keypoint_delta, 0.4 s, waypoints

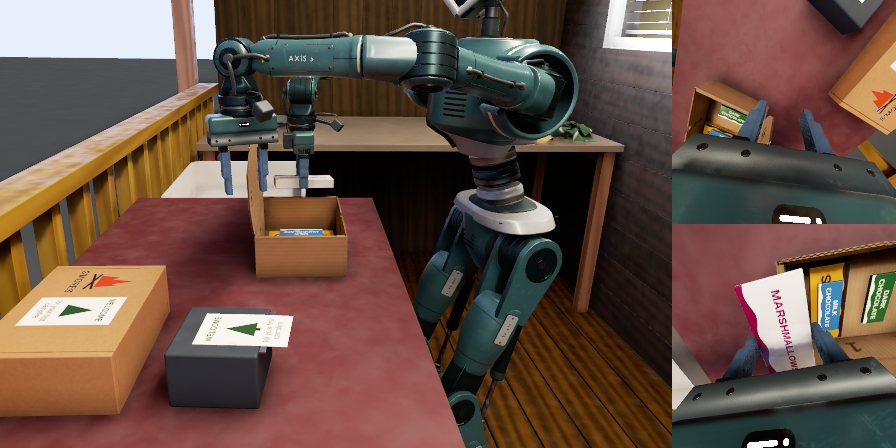R -78 343 1316, 0 100 2, 15 2 -99, 71. L -150 254 922, 3 100 -2, -94 2 -34, 47. Base. Camera 476, 0 33 94, 100 -1 0

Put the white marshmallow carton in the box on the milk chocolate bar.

R502510412507501491492497498 L500501500 B500500500
